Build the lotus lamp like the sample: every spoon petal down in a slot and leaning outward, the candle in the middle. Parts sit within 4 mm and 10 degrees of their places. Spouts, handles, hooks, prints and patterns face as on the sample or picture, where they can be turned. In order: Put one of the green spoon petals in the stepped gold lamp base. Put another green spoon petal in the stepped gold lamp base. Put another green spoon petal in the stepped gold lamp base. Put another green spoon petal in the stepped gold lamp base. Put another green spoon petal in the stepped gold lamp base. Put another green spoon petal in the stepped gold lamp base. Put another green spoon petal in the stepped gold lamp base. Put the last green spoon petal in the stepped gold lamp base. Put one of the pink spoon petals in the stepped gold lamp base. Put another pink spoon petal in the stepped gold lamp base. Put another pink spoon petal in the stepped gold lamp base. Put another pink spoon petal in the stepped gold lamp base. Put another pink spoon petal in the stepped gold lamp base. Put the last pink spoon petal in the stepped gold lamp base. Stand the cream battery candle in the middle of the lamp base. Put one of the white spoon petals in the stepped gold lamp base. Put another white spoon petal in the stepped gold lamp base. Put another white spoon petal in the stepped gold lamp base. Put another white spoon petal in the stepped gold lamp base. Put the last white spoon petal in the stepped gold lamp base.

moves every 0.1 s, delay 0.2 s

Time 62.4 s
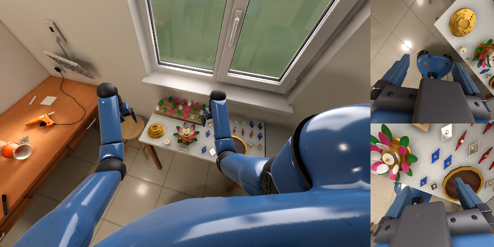C557 R540688376500600500594500534094e546646298 L420665358500600500594500533094e435631284

hold
B501500498
B504500492
R500500500 B509499484
B514498475
B518498468
B521498462
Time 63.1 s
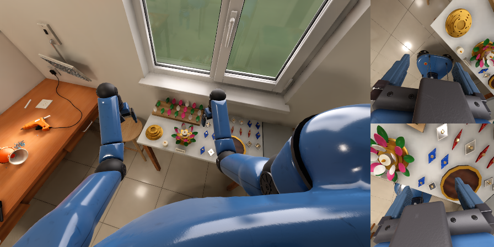C556 R540688377500600500594500534094e545646299 L420665359500600500594500533094e435632284

B524497456
B527496451
B529496447
B530496444
B531496441
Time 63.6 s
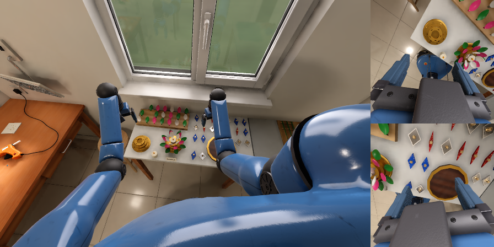C557 R541688376500600500594500534094e546646298 L421665359500600500594500533094e435631284

B532496441
B532496442
B531495444
B529496446
B526496450
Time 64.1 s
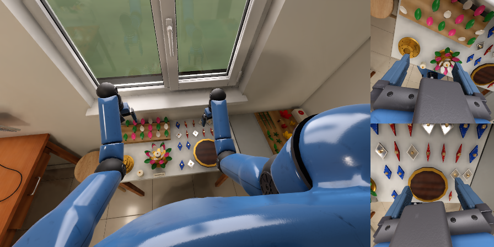C557 R541688376500600500594500534094e545646297 L421665358500600500594500533094e434631281

B524497455
B521497461
B518498468
B514499475
B510500482
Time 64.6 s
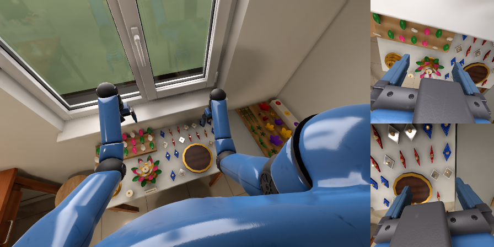C557 R540689376500600500594500534094e545646297 L420665358500600500594500533094e434631282

B505500490
hold
hold
hold
hold
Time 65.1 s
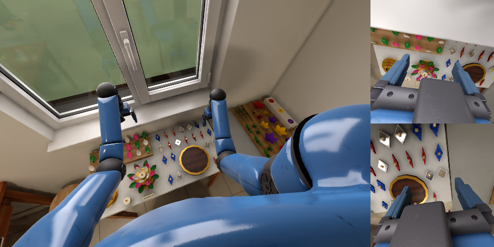C557 R540688376500600500594500534094e546646298 L420665358500600500594500533094e435631284

hold
L500500501
hold
hold
hold
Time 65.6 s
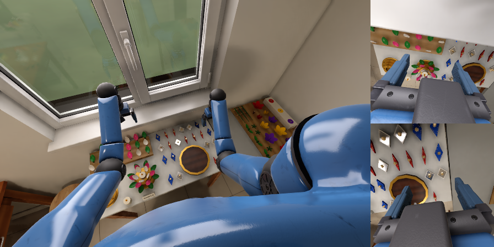C557 R540689376500600500594500534094e546646298 L420665358500600500594500533094e435631284

hold
R500504500e500504500 L500504500e500504500
R500511500e500511500 L500511500e500511500
R500516500e500516500 L500516500e500516500
R500514500e500515500 L500514500e500515500
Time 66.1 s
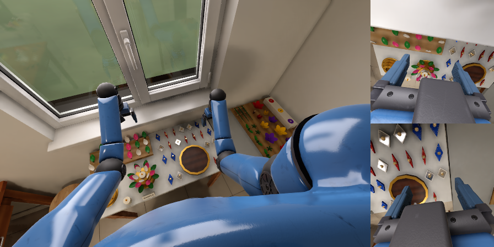C557 R540689376500600500594500534094e546646298 L420665358500600500594500533094e435631284

R500507500e500508500 L500507500e500508500
hold
hold
hold
hold
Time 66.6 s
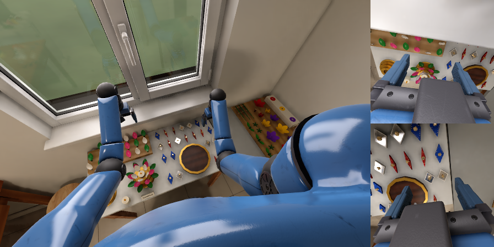C557 R540689376500600500594500534094e546646298 L420665358500600500594500533094e435631284

L500508500500500500460
L499519499501500500460
L498534497502500501460
L498548496503499501460
L498555497504499501461
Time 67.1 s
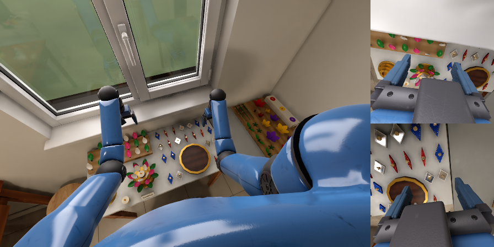C557 R540689376500600500594500534094e546646298 L420674358499600501594500533076e435634281

L498557497504500501500
L498556497504500502500
L498552497504499502500
L498539498
L499524498
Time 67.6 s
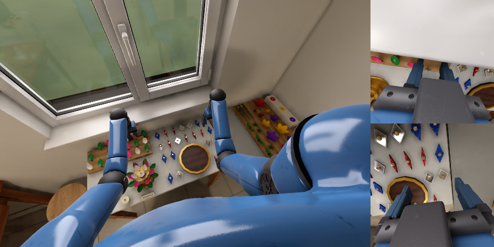C557 R540689376500600500594500534094e546646298 L419704356497600508594500535037e437639274

L500511500501500500500
L500503500
hold
hold
L500506499
L500513500500500501500
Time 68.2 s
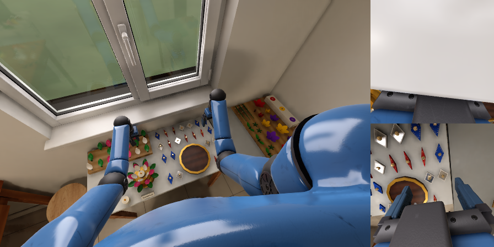C557 R540689376500600500594500534094e546646298 L419711356497600509594500535037e436639274

L499519500
L499521500500500501497
L500519500
L501514501
L500507500
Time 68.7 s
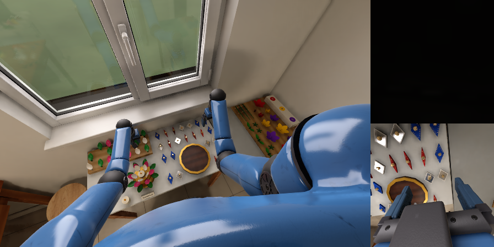C557 R540689376500600500594500534094e546646298 L418720356495600509594501535037e436637276

L500501500500501500497
hold
L500499499500500500497
hold
L500500500500500500497
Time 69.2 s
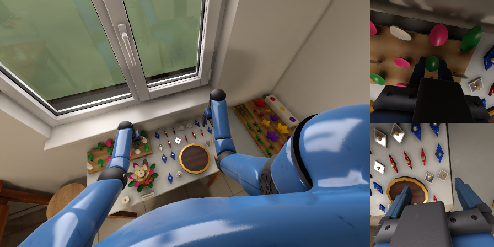C557 R540689376500600500594500534094e546646298 L419723356495600509594501534029e436637277

hold
L500500500500500500497
hold
hold
L500497500500500500497
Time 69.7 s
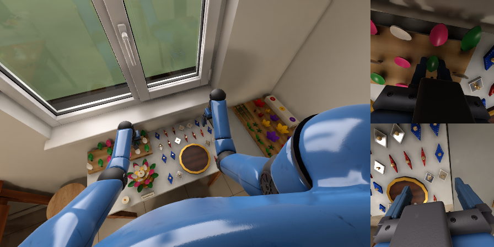C557 R540689376500600500594500534094e546646298 L419723356495600509594501534025e436637277

L500494500
L500491500
L500486499
L499475494500505500500
L497468486500512500500
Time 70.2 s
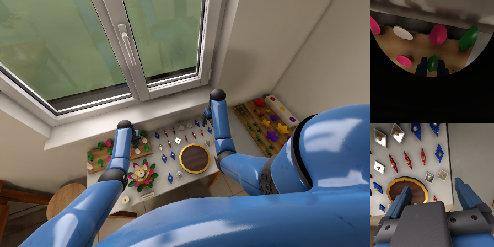C557 R540689376500600500594500534094e546646298 L419718356495600509594501534024e436638275

L494474471500522500500
L491485458500532500500
L491494453501536500500
L491499453501537500500
L491501453500537500500
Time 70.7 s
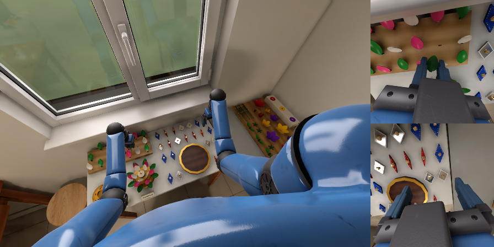C557 R540689376500600500594500534094e546646298 L415707339500599511599501489024e437648256

L491501453500537500500
L491501453500537499500
L491500453500537499500
L491500453501537499500
L491500453500537500500
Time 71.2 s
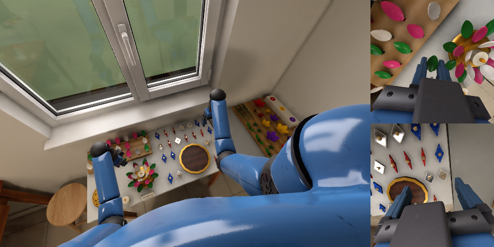C557 R540689376500600500594500534094e546646298 L410707313509599509568501427024e441653236

L491500453500537500500
L490500453500536499500
L490501453499536499500
L490502453499537500500
L491509457499533500500
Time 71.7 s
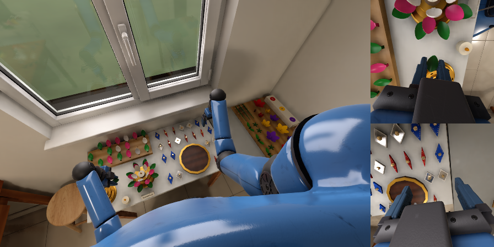C557 R540689376500600500594500534094e546646298 L405707287515599502505501400024e447654224

L493515465499527500500
L496517480499516500500
L498516494499506500500
L499510499500501500500
hold
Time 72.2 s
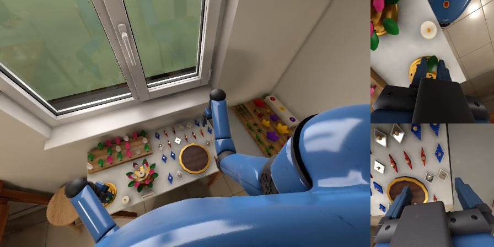C557 R540689376500600500594500534094e546646298 L402715272515599495465501406024e452654220

hold
hold
L501504500
L500508500500500499500
L500510500
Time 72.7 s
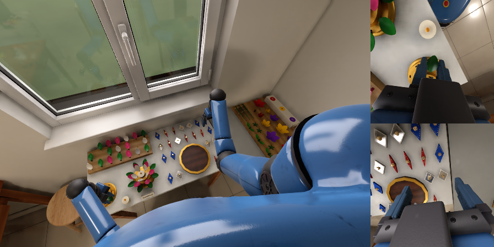C557 R540689376500600500594500534094e545646298 L402716272515599495465501406024e452654220

L499510501
L500509500
L500507500
L500507500
L500506500
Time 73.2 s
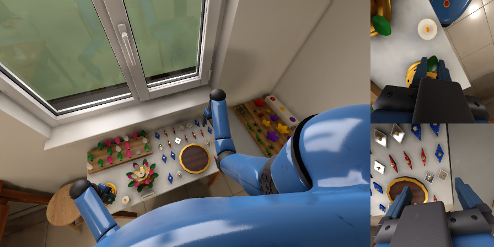C557 R540689376500600500594500534094e546646298 L402721272516599495465501406024e451654221

hold
L500501500
hold
hold
L500499500500500499513
hold
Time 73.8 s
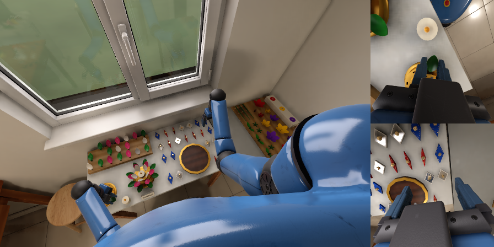C557 R540689376500600500594500534094e546646298 L402723272516599495465501406024e451654221

hold
hold
L500499499
L500491499
L500480501500499500500
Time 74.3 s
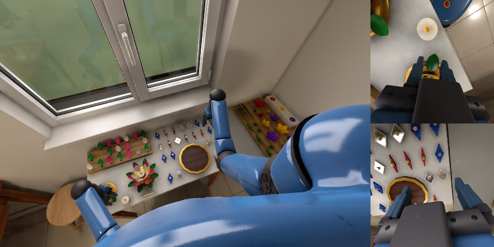C557 R540689376500600500594500534094e546646298 L402723272517598495465501406037e451654221

L503468509500494499500
L507462520499487498500
L511471535499477497500
L515486547499469495500
L516495553500466494500
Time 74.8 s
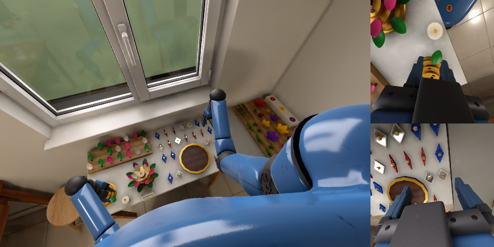C557 R540689376500600500594500534094e545646298 L404708279518598498479501402037e448654224

L516498554501465494500
L516499554502465494500
L515500554503465494500
L515500555504465494500
L515499555504465495500
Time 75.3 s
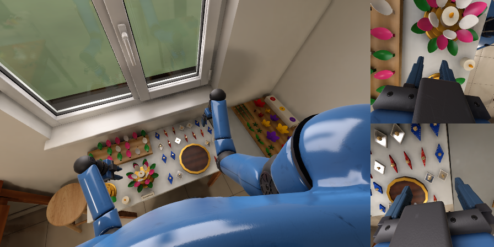C557 R540689376500600500594500534094e546646298 L413706307525596513543501410037e441653234

L514499555504465496500
L513500555505465496500
L513500555506465497500
L512499554506465498500
L511499554506465499500
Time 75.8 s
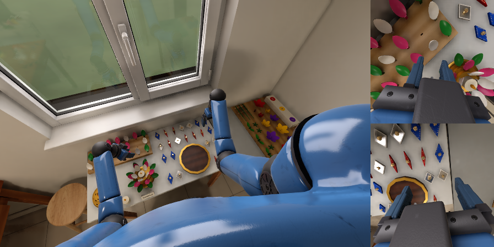C557 R540689376500600500594500534094e546646298 L420706338517592535590500456037e440652244

L511500553506465499500
L510501552507465500500
L509503547506468501500
L507509532504479501500
L503513515503490501500
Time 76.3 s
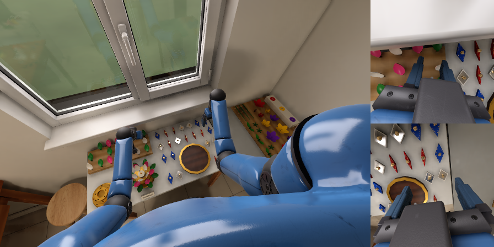C557 R540689376500600500594500534094e546646298 L426706367490588547598500521037e443646263

L499501500500500500500
hold
hold
hold
hold
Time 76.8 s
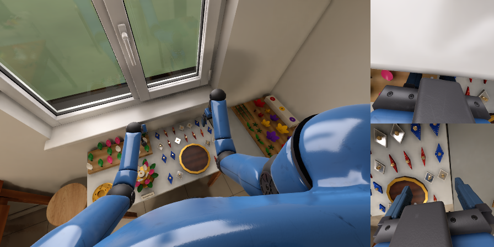C557 R540689376500600500594500534094e546646298 L428707372485586548595500531037e443645265

L502503497501499500500
L503507495502498501500
L503508495502498501500
L504507496502498501500
hold
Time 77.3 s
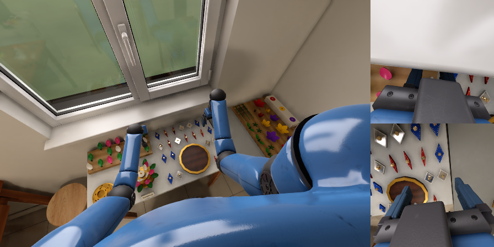C557 R540689376500600500594500534094e546646298 L428709370483585549594500533037e444646263

hold
L500500500
hold
L500501500
L499508501
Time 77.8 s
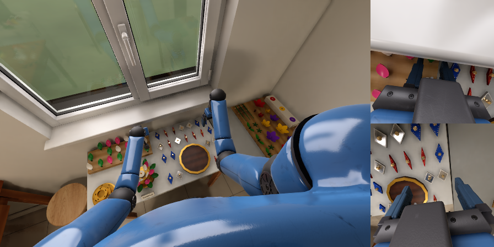C557 R540689376500600500594500534094e546646298 L429711370481585550594500534037e444646262

L498516503501500499500
L497519508
L496519512500500500497
L495517513
L496515510
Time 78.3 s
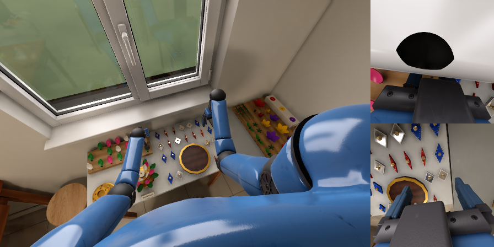C557 R540689376500600500594500534094e546646298 L428719373482584550594500534037e443643268

L498508505
L500502501500500500497
L500499500
L500499500500500500497
hold
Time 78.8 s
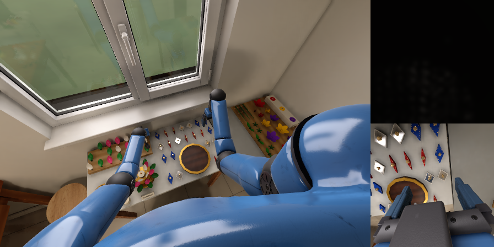C557 R540689376500600500594500534094e546646298 L427723376482585550594500534031e443640274

L500500500500500500497
hold
L500500500500500500497
hold
hold
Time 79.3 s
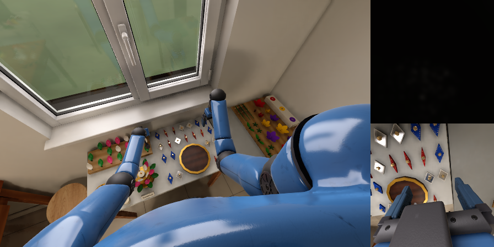C557 R540689376500600500594500534094e546646298 L427723376482585550594500534026e443640274

L500497499503500501500
L500493498507500502500
L501489497510500503497
L502483495512500504500
L505473487509500503500
L508463479
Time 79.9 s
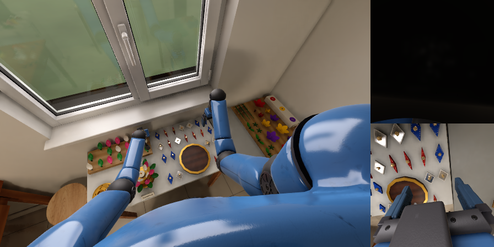C557 R540689376500600500594500534094e546646298 L427719375479578560594499534024e444645264

L507458479
L504457483
L499459479499503500500
L492462470498506500500
L481474458498510500500
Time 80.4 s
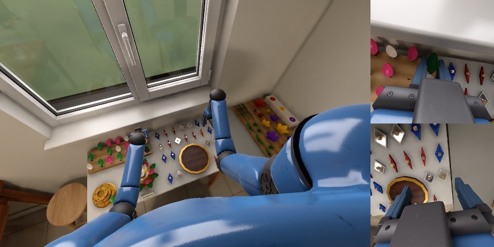C557 R540689376500600500594500534094e545646298 L430698365478574564594499533024e445652246

L473488450498514500500
L469497446497516500500
L468500446497516500500
L468501447497516500500
L468502447497516500500
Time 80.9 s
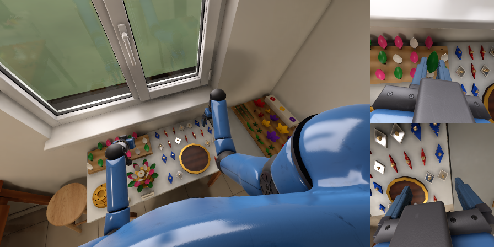C557 R540689376500600500594500534094e546646298 L418688340493577564599500511024e447654225

L468502447497517501500
L467502446496517501500
L468506447496516501500
L469512449497515501500
L477526463498511500500
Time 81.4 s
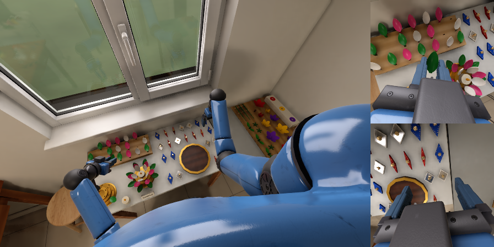C557 R540689376500600500594500534094e545646298 L400689310512580559598500480024e451654222

L487539478498506500500
L494545490499503500500
L498544497
L500534499
L500521499
